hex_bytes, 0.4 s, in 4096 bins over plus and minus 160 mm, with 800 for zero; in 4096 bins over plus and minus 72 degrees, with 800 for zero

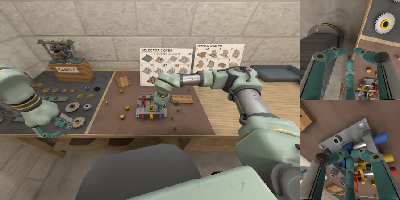R 65 492 422, 0 96 27, -87 13 -48, 8, tips 0 -13 146, 10 5 144, -10 5 145. L -368 386 204, 0 100 0, -67 0 74, 23, tips 0 20 147, 17 -10 146, -17 -10 146. Base. Head -12 46. Camera 1377, 0 72 69, 100 0 0

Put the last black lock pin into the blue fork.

7F67FA7E3800800800E9480073E84E8C787F86E72C86C8687FE806803800800800D5A800800800800800800800800800800800800800800
